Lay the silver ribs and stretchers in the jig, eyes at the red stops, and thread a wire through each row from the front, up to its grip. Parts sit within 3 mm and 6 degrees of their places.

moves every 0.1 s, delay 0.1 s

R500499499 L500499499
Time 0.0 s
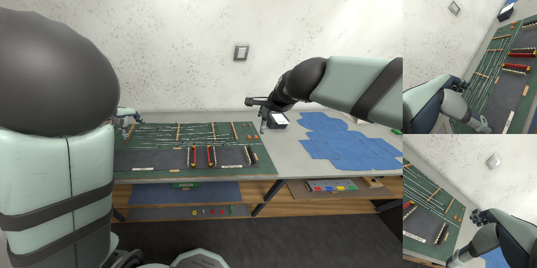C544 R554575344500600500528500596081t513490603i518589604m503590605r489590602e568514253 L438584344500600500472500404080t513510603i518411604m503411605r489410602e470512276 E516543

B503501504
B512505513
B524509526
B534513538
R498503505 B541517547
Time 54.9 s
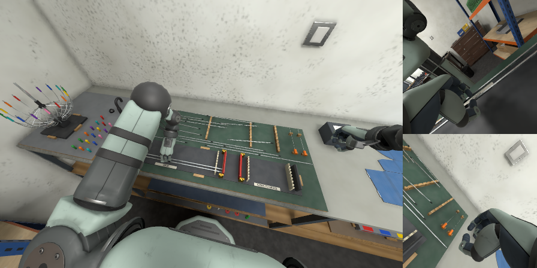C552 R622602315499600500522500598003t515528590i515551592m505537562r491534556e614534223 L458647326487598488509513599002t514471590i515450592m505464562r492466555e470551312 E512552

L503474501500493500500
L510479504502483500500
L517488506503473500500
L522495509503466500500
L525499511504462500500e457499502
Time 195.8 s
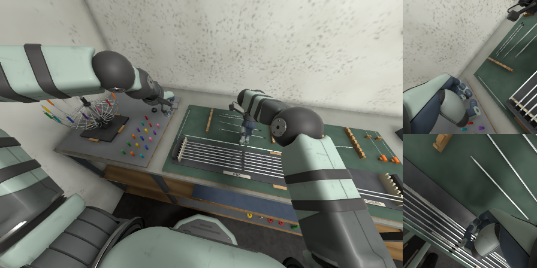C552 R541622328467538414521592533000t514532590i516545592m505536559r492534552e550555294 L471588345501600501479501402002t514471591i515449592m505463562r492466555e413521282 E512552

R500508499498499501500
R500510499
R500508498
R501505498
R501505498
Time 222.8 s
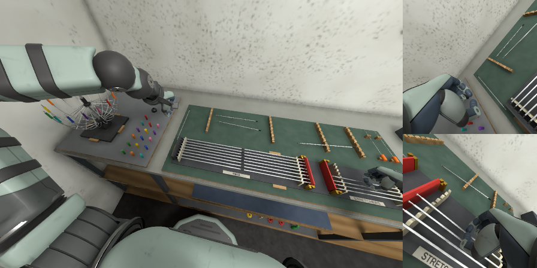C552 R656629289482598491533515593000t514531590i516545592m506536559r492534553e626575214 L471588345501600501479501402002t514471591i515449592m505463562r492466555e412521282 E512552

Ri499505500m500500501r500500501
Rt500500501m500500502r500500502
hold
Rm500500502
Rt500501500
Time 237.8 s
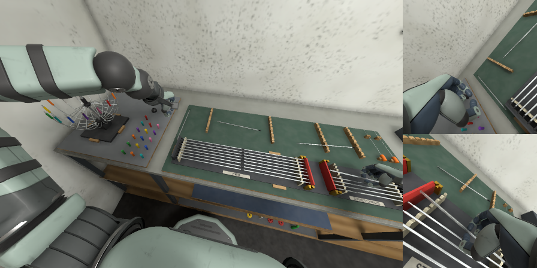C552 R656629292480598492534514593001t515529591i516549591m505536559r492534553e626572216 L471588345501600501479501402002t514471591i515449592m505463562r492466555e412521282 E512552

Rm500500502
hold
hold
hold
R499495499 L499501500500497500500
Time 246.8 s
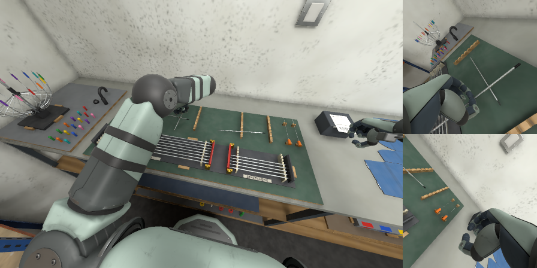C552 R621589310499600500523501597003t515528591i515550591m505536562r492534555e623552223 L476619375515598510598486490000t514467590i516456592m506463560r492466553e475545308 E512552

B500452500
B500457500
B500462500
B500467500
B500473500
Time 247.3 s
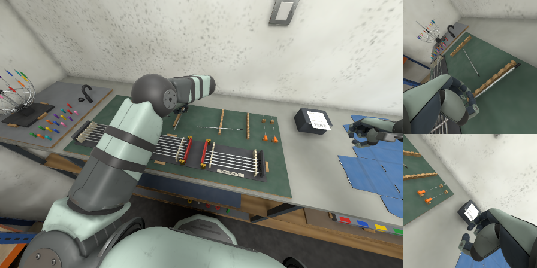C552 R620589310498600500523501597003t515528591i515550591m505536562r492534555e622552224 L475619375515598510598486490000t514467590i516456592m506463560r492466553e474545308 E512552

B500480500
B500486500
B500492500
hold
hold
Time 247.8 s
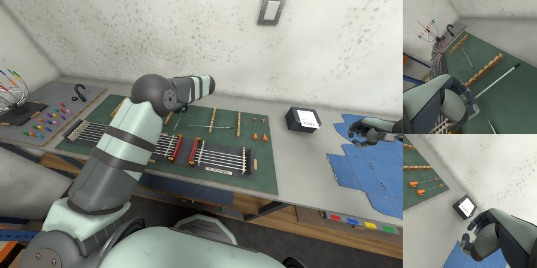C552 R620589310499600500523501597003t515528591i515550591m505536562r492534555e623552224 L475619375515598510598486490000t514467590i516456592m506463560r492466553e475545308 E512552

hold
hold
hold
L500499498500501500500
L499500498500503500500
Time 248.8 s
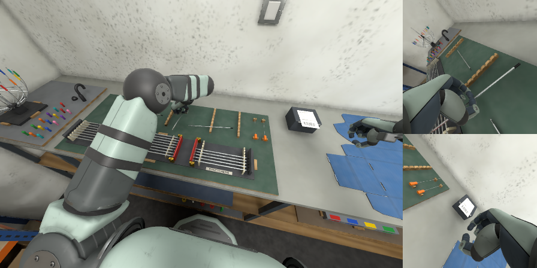C552 R621589310499600500523501597003t515528591i515550591m505536562r492534555e623552223 L476619375517598507596485477000t514467590i516456592m506463560r492466553e472541307 E512552

L502500496500519500500
L502500496500522500500
L502500495499525499500
L504500493499527499500
L506500491500528500500
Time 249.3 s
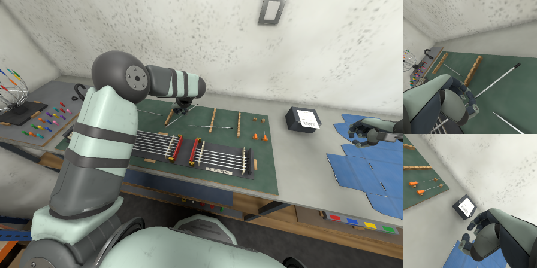C552 R621589310499600500523501597003t515528591i515550591m505536562r492534555e623552223 L478619373518598500580485442000t514467590i516456592m506463560r492466553e463533305 E512552

L511500486500528500500
L517500480499526499500
L523500474499523499500
L528500470500520500500
L530501467500517500500
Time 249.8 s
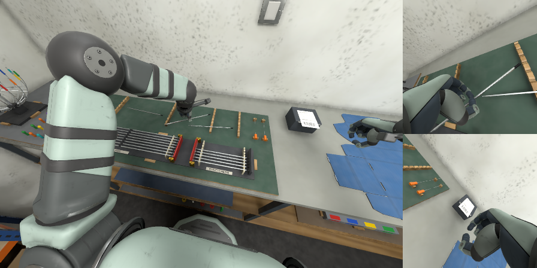C552 R621589310499600500523501597003t515528591i515550591m505536562r492534555e623552223 L485619365517598492545485412000t514467590i516456592m506463560r492466553e456525301 E512552

L531501466499514499500
L531501466500512499500
L531501465500511500500
L531500465499512500500
L531501466499512500500
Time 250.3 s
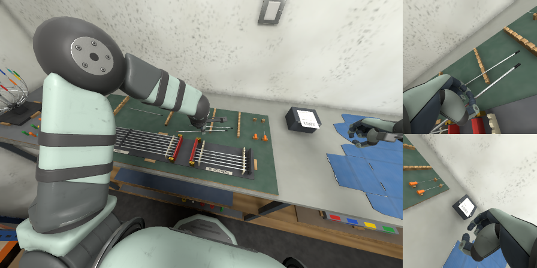C552 R621589310499600500523501597003t515528591i515550591m505536562r492534555e623552224 L503619347514598488517486403000t514467590i516456592m506463560r492466553e462521295 E512552

L528501469500510500500
L524500473500509500500
L519500478500508500500
L515500483500506499500
L510500488500504499500
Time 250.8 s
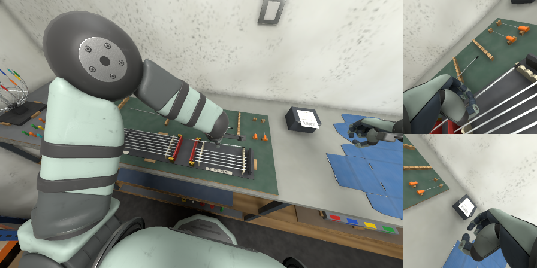C552 R621589310499600500523501597003t515528591i515550591m505536562r492534555e623552224 L519620330511598485497485401000t514467590i516456592m506463560r492466553e470519290 E512552

L505500493500502500500
hold
L500499499
hold
hold
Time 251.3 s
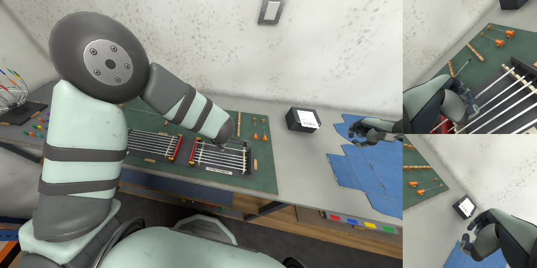C552 R621589310499600500523501597003t515528591i515550591m505536562r492534555e623552224 L523620326510598485492485401000t514467590i516456592m506463560r492466553e472519289 E512552

L499501499500501499500
L500502500
L500504500500501497500
L501505500501502496500
L501508500501502496500
L501510500500501496500
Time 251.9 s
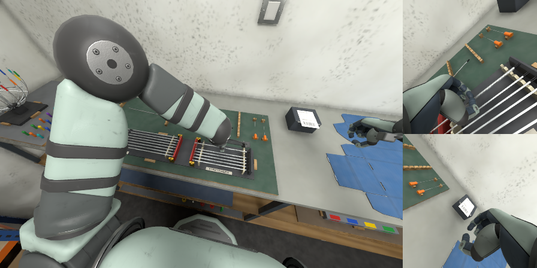C552 R621589310499600500523501597003t515528591i515550591m505536562r492534555e623552224 L524621326513598485489486402000t514467590i516456592m506463560r492466553e471520291 E512552

L500510500
L499509500
L499507499
L499506499501501500500
hold
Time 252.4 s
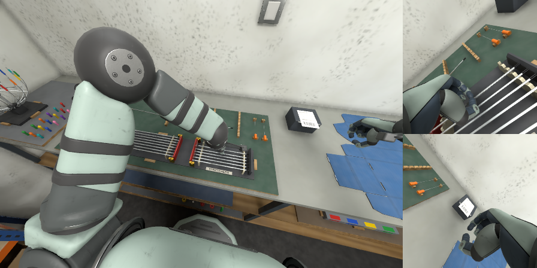C552 R621589310499600500523501597003t515528591i515550591m505536562r492534555e623552224 L524627326517597485488487402000t514467590i516456592m506463560r492466553e472523294 E512552

Lt500499500
Li500501500
Lt500501500i500499500
L499500499
Lt500502500i500498500
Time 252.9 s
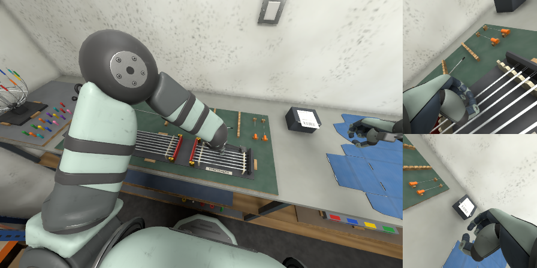C552 R621589310499600500523501597003t515528591i515550591m505536562r492534555e623552224 L524628326516598485487487402000t515468591i516456592m506463560r492466553e473524294 E512552

Lt500504500i499495500m500500501r500500501
Li499495500
Lt500502500m500500502r500500502
hold
hold
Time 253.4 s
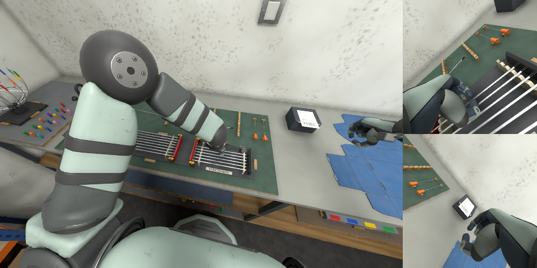C552 R621589310499600500523501597003t515528591i515550591m505536562r492534555e623552224 L524628326516598485487487402002t514471591i515450592m506463561r492466555e473524294 E512552

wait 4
L500499500
hold
hold
hold
L499495499
L498489500
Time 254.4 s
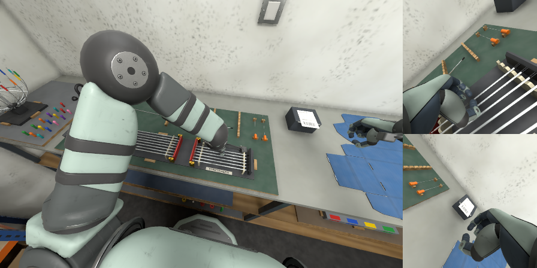C552 R621589310499600500523501597003t515528591i515550591m505536562r492534555e623552224 L525628326516598485487487402002t514471591i515450592m506463562r492466555e473524294 E512552

L496479501
L492473504
L480477512
L467486521501500500500
L460493526
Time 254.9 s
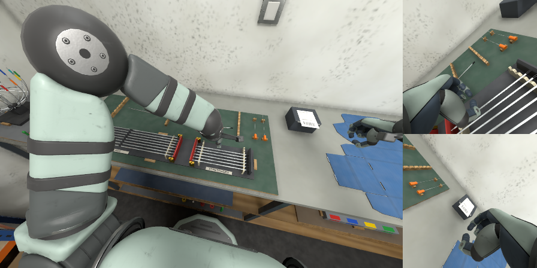C552 R621589310499600500523501597003t515528591i515550591m505536562r492534555e623552224 L518617331516598486487488402002t514471591i515450592m506463562r492466555e465518291 E512552

L458498527501501500500
L458499527502501500500e463506510
L458499527e463507509
L457499528501500500500
L458499528502501500500
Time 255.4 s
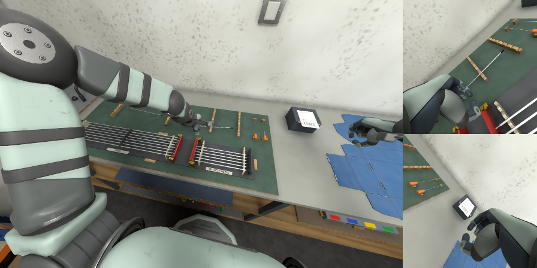C552 R621589310499600500523501597003t515528591i515550591m505536562r492534555e623552224 L496616346516598488486490401002t514471591i515450592m506463562r492466555e445519295 E512552

L458499527
L458499527502501500500
L458499528
L458499528502500500500
L458499528502500500500
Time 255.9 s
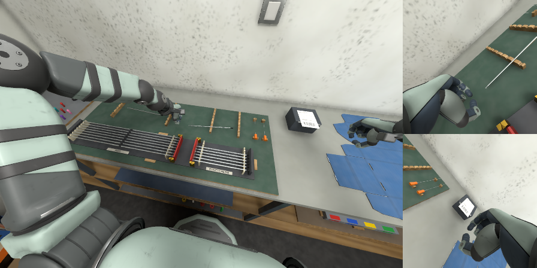C552 R621589310499600500523501597003t515528591i515550591m505536562r492534555e623553223 L473616362515598491485493401002t514471591i515450592m506463562r492466555e429524296 E512552

L458499528502501500500
L458498528
L458499527502501500500
L458499527
R499499499 L458499528502500500500
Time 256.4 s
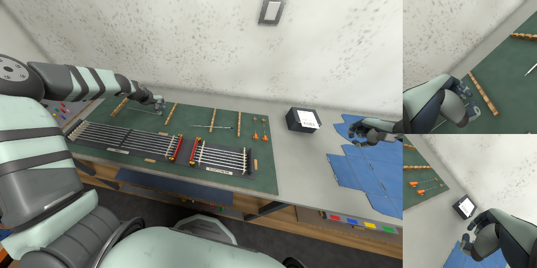C552 R621589310499600500523501597003t515528591i515550591m505536562r492534555e624553223 L449616378515599493484496401002t514471591i515450592m506463562r492466555e420530298 E512552

L459499528502501500500
L459499528
L460500528502501501500
L463502525
L471509519502500500500
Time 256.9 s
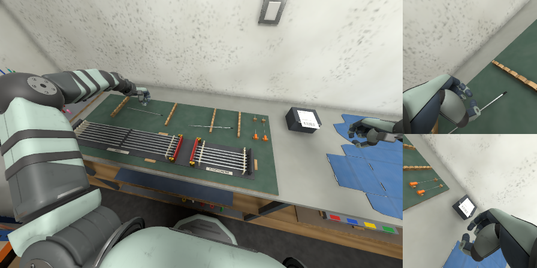C552 R621589310499600500523501597003t515528591i515550591m505536562r492534555e624553223 L426617394514599496483498402002t514471591i515450592m506463562r492466555e416542304 E512552

L481515513
L491515506
L498511501
L500505499
hold
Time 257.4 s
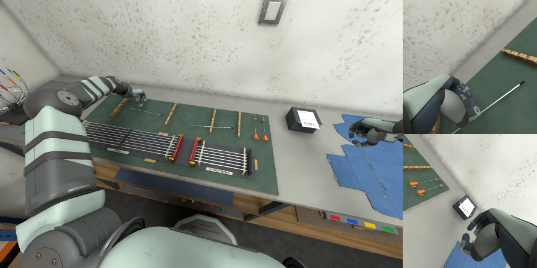C552 R621589310499600500523501597003t515528591i515550591m505536562r492534555e624552223 L419624399514599497483499401002t514471591i515450592m506463562r492466555e416553308 E512552

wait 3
L501499499
L501499498
L501499498
hold
hold
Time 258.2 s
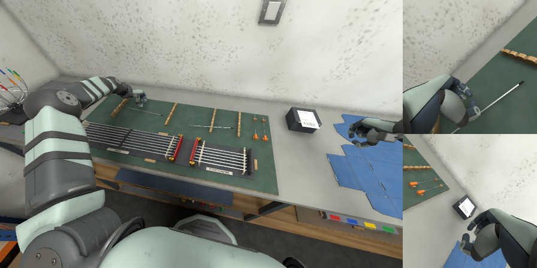C552 R621589310499600500523501597003t515528591i515550591m505536562r492534555e624553223 L419624399514599497483500401002t514471591i515450592m506463562r492466555e416553308 E512552

L499502499
L498505498
L497510498
L496515497500500501500
L495518497
L495518497
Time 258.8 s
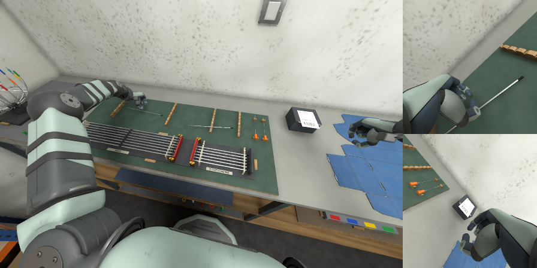C552 R621589310499600500523501597003t515528591i515550591m505536562r492534555e624553223 L418628398513599497483499401002t514471591i515450592m506463562r492466555e415555309 E512552

L497515498500499500500
L499511499
L500508499
L500505499
hold
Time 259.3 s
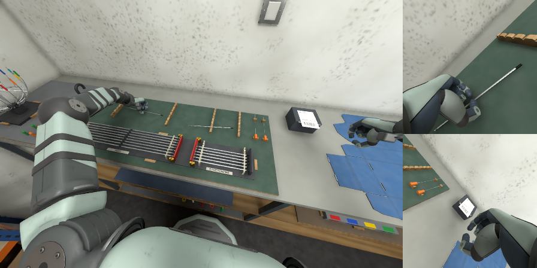C552 R621589310499600500523501597003t515528591i515550591m505536562r492534555e624553223 L416636398513599497484499401002t514471591i515450592m506463562r492466555e415560310 E512552

hold
Lt500497500i500502500
Lt500494500i501505500
Li501505500
Lt500496500i501505500
Lt500496500i500504499
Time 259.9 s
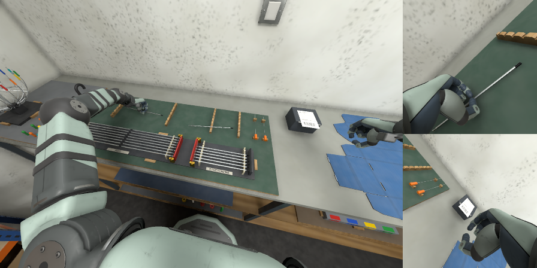C552 R621589310499600500523501597003t515528591i515550591m505536562r492534555e624553223 L416637398513599497484499401000t514467591i516454592m506463562r492466555e415560310 E512552

Lt500500499i500502499
Lm500500499r500500499
Lm500500498r500500498
L500500499t500498499i500502499
L500499499
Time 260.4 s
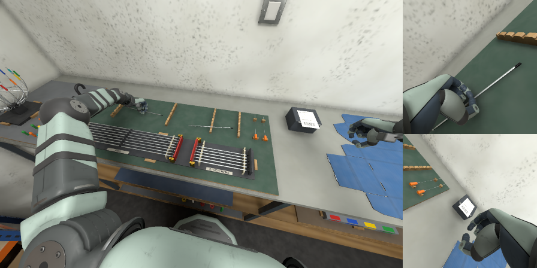C552 R621589310499600500523501597003t515528591i515550591m505536562r492534555e624553223 L416637398513599497484499401000t514467590i516455592m506463561r492466554e415560310 E512552

L500496498
L500492499
L500488499499500501500
L500484499498500502500
L500477499496500502500
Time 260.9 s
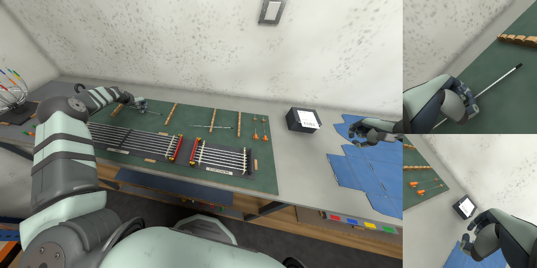C552 R621589310499600500523501597003t515528591i515550591m505536562r492534555e624553223 L417634398513599496484498401000t514467591i516455592m506463560r492466553e415558310 E512552

L501471499495501502500
L508469494494500502500
L517472488495500502500
L527483481497499502500
L534494475
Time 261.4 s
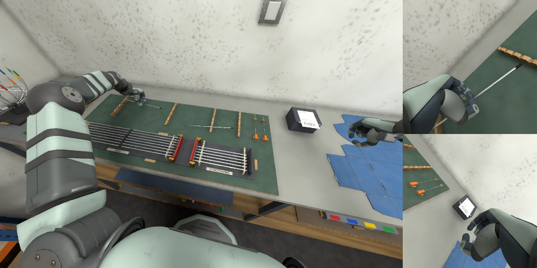C552 R621589310499600500523501597003t515528591i515550591m505536562r492534555e624552223 L421620395509599488483489402000t514467591i516455592m506463560r492466553e420548308 E512552

L537499473499499500500e502477488
L537500473
L537500474500499500500
L538500474500498500500
L539501473
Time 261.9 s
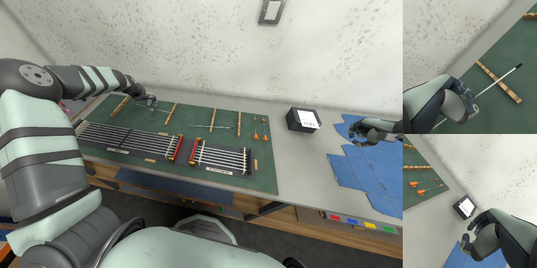C552 R621588310499600500523501597003t515528591i515550591m505536562r492534555e624552223 L441619382509599486485488402000t514467591i516455592m506463560r492466553e422534302 E512552

L539501473500499500500
L538500474
L538500474500499500500
L538500474
L537501474500499499500
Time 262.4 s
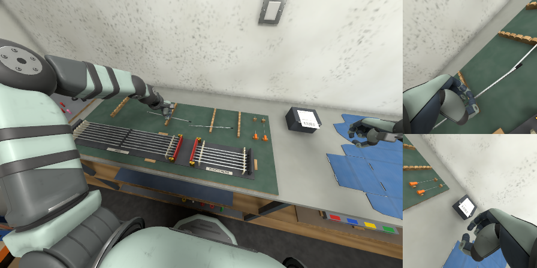C552 R621589310499600500523501597003t515528591i515550591m505536562r492534555e623552223 L463619368509599487487488402000t514467591i516455592m506463560r492466553e429526298 E512552

L538501474500499499500
L538500474499499500500
L538500474499499500500
L538501474500499500500
L537501474500499500500
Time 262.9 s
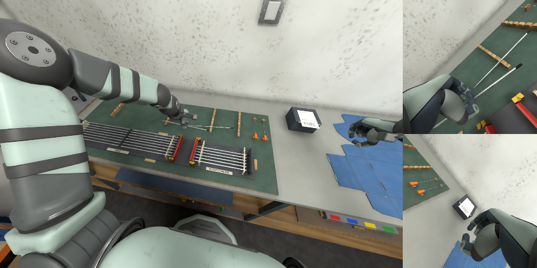C552 R621589310499600500523501597003t515528591i515550591m505536562r492534555e623552223 L485619354509599487489488401000t514467591i516455592m506463560r492466553e441521297 E512552

L538500474500499500500
L537500475500499500500
L537501475500499500500
L537500475500499500500e531501495
L535500476500499500500
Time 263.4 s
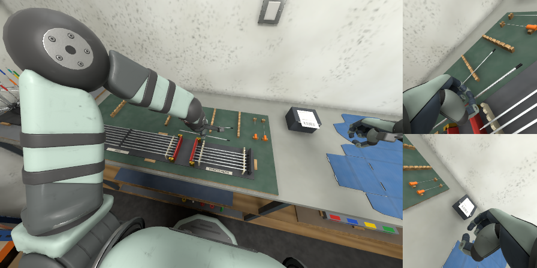C552 R621589310499600500523501597003t515528591i515550591m505536562r492534555e623552224 L506619340510599487491488401000t514467591i516455592m506463560r492466553e459519294 E512552

L529500480500499500500
L522500484
L515500489
L508500494
L503500497
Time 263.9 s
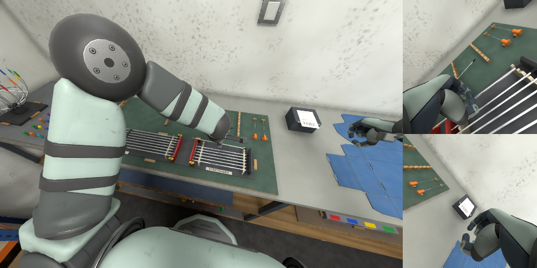C552 R621589310499600500523501597003t515528591i515550591m505536562r492534555e623552224 L521620330510599487492488401000t514467591i516455592m506463560r492466553e471520290 E512552

hold
L499499499
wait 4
L498500500
hold
hold
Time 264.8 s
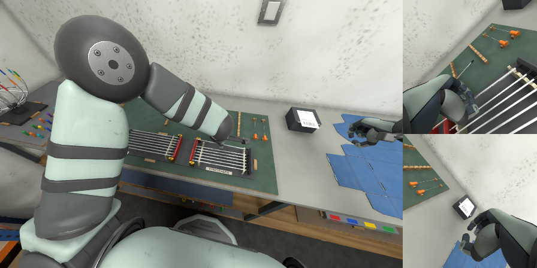C552 R621589310499600500523501597003t515528591i515550591m505536562r492534555e623552224 L522620329510599487492488401000t514467591i516455592m506463560r492466553e472520290 E512552

hold
L500500499
L501501500500500499500
L502504500500500497500
L503507500500500496500
L503509500499500497500
L503510500499500497500
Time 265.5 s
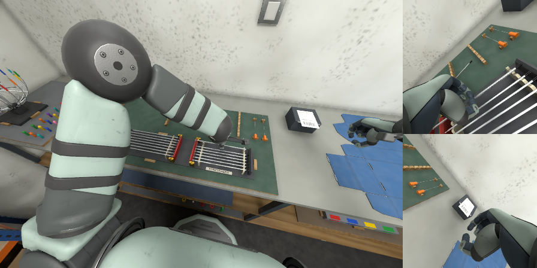C552 R621589310499600500523501597003t515528591i515550591m505536562r492534555e623552224 L524622329513598487492488401000t514467591i516455592m506463560r492466553e472521292 E512552

L502509500
L500508500
L499507499
L499505499
L499503499
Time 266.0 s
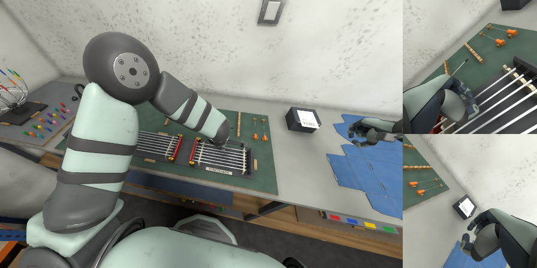C552 R621589310499600500523501597003t515528591i515550591m505536562r492534555e623552224 L525627330516598486491487401000t514467591i516455592m506463560r492466553e473525295 E512552

Lt500499500
Li500501500
Lt500501500i500499500
hold
Lt500501500i500498500
